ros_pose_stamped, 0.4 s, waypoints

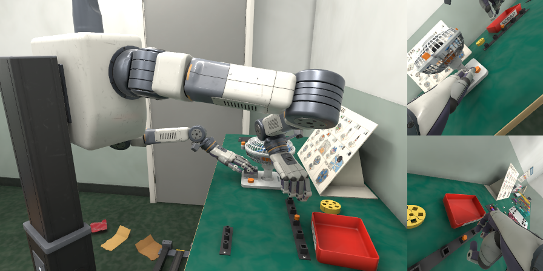R 373 -446 949, -3 -6 -100, -43 -90 7, 11, tips 17 28 106, 17 66 108, 6 43 74, -10 40 66, -21 39 60. L 502 -126 873, 9 -16 -98, -39 90 -18, 30, tips 56 -104 74, 26 -142 97, 4 -154 101, -18 -144 99, -40 -122 85. Base. Camera -334 -716 1356, 72 63 -29, 65 -76 -1
right_pose: {position: {x: 0.3731, y: -0.4465, z: 0.9491}, orientation: {x: 0.975, y: -0.221, z: -0.007, w: 0.035}}
right_gripper: {position: 0.0114}
right_thumb: {thumb_x: 0.0170, thumb_y: 0.0284, thumb_z: 0.1061}
right_index: {index_x: 0.0173, index_y: 0.0661, index_z: 0.1083}
right_middle: {middle_x: 0.0059, middle_y: 0.0435, middle_z: 0.0736}
right_ring: {ring_x: -0.0098, ring_y: 0.0402, ring_z: 0.0662}
right_little: {little_x: -0.0210, little_y: 0.0395, little_z: 0.0599}
left_pose: {position: {x: 0.5022, y: -0.1263, z: 0.8730}, orientation: {x: -0.202, y: 0.975, z: -0.089, w: 0.028}}
left_gripper: {position: 0.0297}
left_thumb: {thumb_x: 0.0559, thumb_y: -0.1036, thumb_z: 0.0745}
left_index: {index_x: 0.0265, index_y: -0.1424, index_z: 0.0973}
left_middle: {middle_x: 0.0041, middle_y: -0.1543, middle_z: 0.1006}
left_ring: {ring_x: -0.0178, ring_y: -0.1441, ring_z: 0.0987}
left_little: {little_x: -0.0395, little_y: -0.1225, little_z: 0.0850}
base: {forward: 0.0000, left: 0.0000, turn_left: 0.000}

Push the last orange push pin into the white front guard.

right_pose: {position: {x: 0.3698, y: -0.4596, z: 0.9103}, orientation: {x: 0.960, y: -0.278, z: -0.014, w: 0.034}}
right_gripper: {position: 0.0120}
right_thumb: {thumb_x: 0.0170, thumb_y: 0.0286, thumb_z: 0.1062}
right_index: {index_x: 0.0173, index_y: 0.0659, index_z: 0.1082}
right_middle: {middle_x: 0.0059, middle_y: 0.0437, middle_z: 0.0739}
right_ring: {ring_x: -0.0099, ring_y: 0.0402, ring_z: 0.0659}
right_little: {little_x: -0.0217, little_y: 0.0396, little_z: 0.0595}
left_pose: {position: {x: 0.4981, y: -0.1176, z: 0.8411}, orientation: {x: -0.201, y: 0.979, z: -0.014, w: -0.002}}
left_gripper: {position: 0.0150}
left_thumb: {thumb_x: 0.0560, thumb_y: -0.1036, thumb_z: 0.0745}
left_index: {index_x: 0.0256, index_y: -0.1322, index_z: 0.1067}
left_middle: {middle_x: 0.0054, middle_y: -0.1249, middle_z: 0.1239}
left_ring: {ring_x: -0.0178, ring_y: -0.1416, ring_z: 0.1002}
left_little: {little_x: -0.0398, little_y: -0.1233, little_z: 0.0853}
